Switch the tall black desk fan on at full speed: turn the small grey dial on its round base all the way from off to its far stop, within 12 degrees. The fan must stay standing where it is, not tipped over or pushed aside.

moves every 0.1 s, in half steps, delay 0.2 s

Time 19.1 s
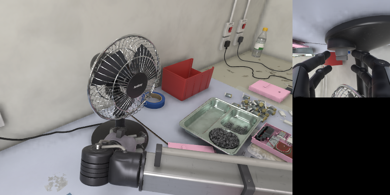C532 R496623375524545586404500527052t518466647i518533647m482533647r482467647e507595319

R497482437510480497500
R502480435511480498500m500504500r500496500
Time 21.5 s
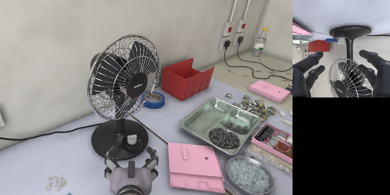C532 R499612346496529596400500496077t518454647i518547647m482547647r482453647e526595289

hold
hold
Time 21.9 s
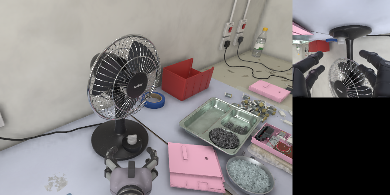C532 R499612346496529596400500496077t518454647i518547647m482547647r482453647e526595289

hold
hold
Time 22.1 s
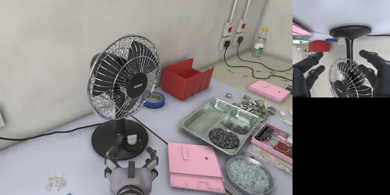C532 R499612346496529596400500496077t518454647i518547647m482547647r482453647e526595289

hold
hold
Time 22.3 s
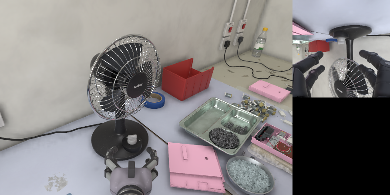C532 R499612346496529596400500496077t518454647i518547647m482547647r482453647e526595289

done
